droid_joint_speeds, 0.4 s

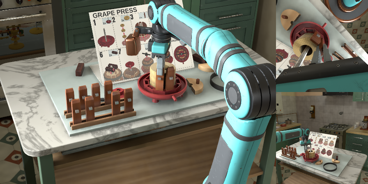R joints 15 -17 112 0 85 -56, 468 -110 134, 0 0 -100, -66 75 0, 10. Camera -651 798 914, 69 -50 -52, -58 -81 1

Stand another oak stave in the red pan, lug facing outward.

[0.00, 0.00, 0.00, 0.00, 0.00, 0.00, 0.71]
